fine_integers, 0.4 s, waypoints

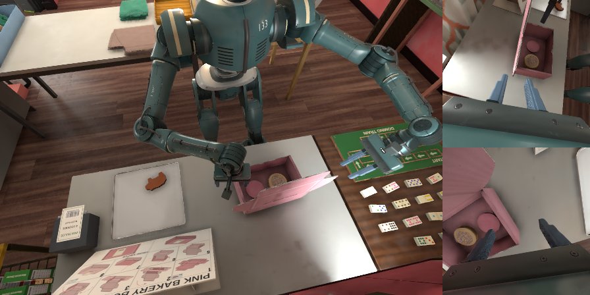R 491 -140 123, 1 1 -100, -25 -97 -1, 89. L 576 221 220, 2 -65 -76, -100 -2 -1, 35. Base. Camera 729 -234 831, -48 12 -87, 26 97 -1
49059,-14004,12289,-31067,4018,-152,8871,57645,22138,22029,18335,-18026,6801,3503,0,0,0

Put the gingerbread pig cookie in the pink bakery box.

44705,-26974,10898,-29772,9937,-108,8870,57654,22129,22020,18343,-18033,6794,3503,-5,-3,-1
